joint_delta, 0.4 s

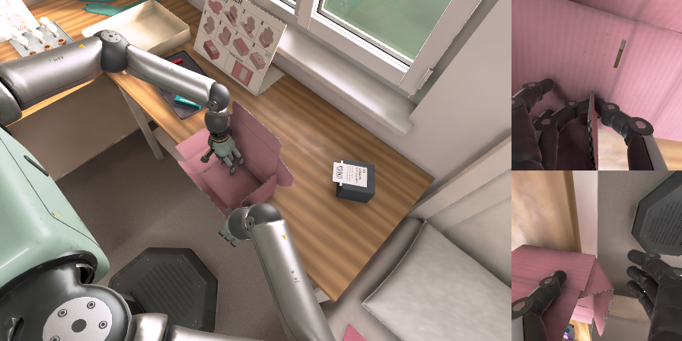R joints 57 54 -83 123 -61 -28 -40, 412 -141 846, 19 28 -94, -97 -8 -22, 80, tips 0 -50 145, 23 48 146, 0 48 147, -23 48 147. L joints 76 18 -103 78 -71 -9 67, 537 93 800, 0 1 -100, -14 99 1, 0, tips 0 4 144, 23 -61 146, 0 -11 142, -23 -65 146. Torso joints 779. Base. Camera 227 -364 1696, 36 33 -87, 72 -69 3

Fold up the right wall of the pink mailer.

R481467499530486387688499t500501500i500500500m500501500r500500500 L489478484473501489501500t500486493i500505502m500522490r500500500 T499 B500500500
